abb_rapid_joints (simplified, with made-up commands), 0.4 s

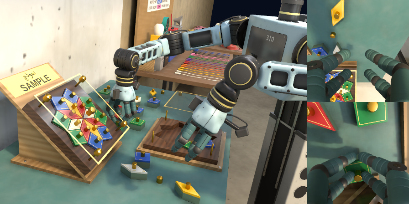R joints 70 25 -78 74 -108 86 92, 550 -116 57, 2 2 -100, -71 71 0, 2, tips 18 -10 130, 19 8 129, -19 13 130, -19 -13 130. L joints 109 82 -112 121 -93 62 100, 474 291 174, 36 -21 -91, 50 87 0, 21, tips 19 19 131, 19 -19 131, -19 -19 131, -19 19 131. Torso joints 715. Base. Camera 741 875 522, -27 -89 -36, -96 25 10
T_ROB_R: MoveAbsJ [70.0,25.0,-78.3,73.8,-108.3,85.7,92.3], v10, fine, tool0;
T_ROB_R: g_MoveTo 1.7;
T_ROB_R: Set_thumb [18.5,-9.7,129.9];
T_ROB_R: Set_index [18.6,8.2,129.2];
T_ROB_R: Set_middle [-18.6,12.8,130.5];
T_ROB_R: Set_ring [-18.6,-13.0,130.5];
T_ROB_L: MoveAbsJ [109.1,81.7,-111.5,120.8,-93.3,61.6,99.8], v10, fine, tool0;
T_ROB_L: g_MoveTo 21.2;
T_ROB_L: Set_thumb [18.6,18.8,131.2];
T_ROB_L: Set_index [18.6,-18.6,131.2];
T_ROB_L: Set_middle [-18.6,-18.6,131.2];
T_ROB_L: Set_ring [-18.6,18.7,131.3];
Set_torso [714.9];
Set_base [0.0,0.0,0.0];

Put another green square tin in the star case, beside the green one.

T_ROB_R: MoveAbsJ [74.4,32.2,-74.8,88.7,-103.8,94.1,96.8], v200, fine, tool0;
T_ROB_R: g_MoveTo 1.4;
T_ROB_R: Set_thumb [18.5,-10.0,129.3];
T_ROB_R: Set_index [18.6,8.5,129.3];
T_ROB_R: Set_middle [-18.6,9.4,129.0];
T_ROB_R: Set_ring [-18.6,-9.4,129.0];
T_ROB_L: MoveAbsJ [109.1,81.7,-111.5,120.9,-93.4,61.7,99.8], v10, fine, tool0;
T_ROB_L: g_MoveTo 21.3;
T_ROB_L: Set_thumb [18.6,19.0,131.2];
T_ROB_L: Set_index [18.6,-19.0,131.1];
T_ROB_L: Set_middle [-18.6,-19.0,131.1];
T_ROB_L: Set_ring [-18.6,19.0,131.1];
Set_base [-0.1,0.1,0.0];
